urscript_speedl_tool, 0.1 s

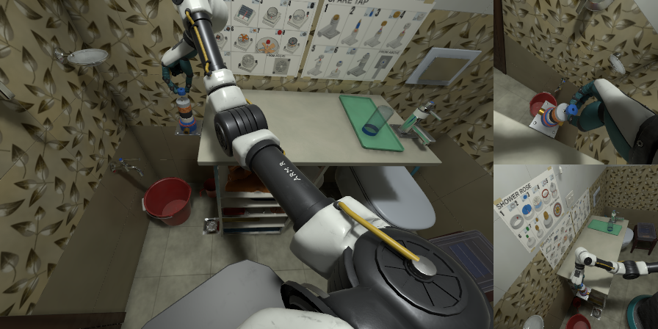R -185 321 550, 0 100 0, -100 0 -6, 17, tips 14 31 125, 23 63 126, 6 62 125, -10 43 56, -22 42 51. Base. Head -34 45. Camera 474, 6 78 62, 100 -8 0

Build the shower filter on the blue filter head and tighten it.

speedl(in_tool([-0.001, -0.003, 0.007, 0.00, 0.00, 0.00]), a=5)
rq_move(250)
set_thumb([0.000, 0.000, 0.000])
set_index([0.000, 0.000, 0.000])
set_middle([0.000, 0.000, 0.000])
set_ring([0.000, 0.000, 0.000])
set_little([0.000, 0.000, 0.000])
set_base([0.000, 0.000, 0.00])
set_head([0.00, 0.00])
